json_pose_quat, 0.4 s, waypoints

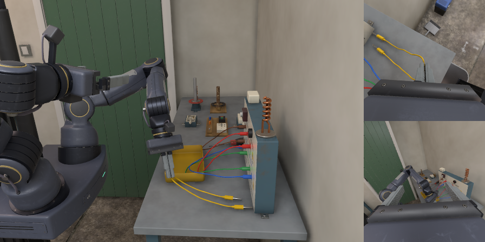R 329 -204 486, 32 94 -13, 94 -33 -12, 110. L 434 -14 115, 18 -41 -90, -91 -40 0, 2. Base. Camera 586 -862 625, -11 93 -36, 99 10 -5
{"right": {"position": [0.329, -0.204, 0.486], "rotation": [0.415, -0.635, -0.401, -0.514], "gripper": 0.110}, "left": {"position": [0.434, -0.014, 0.115], "rotation": [0.123, 0.816, -0.532, 0.192], "gripper": 0.002}, "base": [0.000, 0.000, 0.000]}

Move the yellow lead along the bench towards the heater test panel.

{"left": {"position": [0.375, -0.013, 0.049], "rotation": [0.115, 0.818, -0.535, 0.176], "gripper": 0.000}}
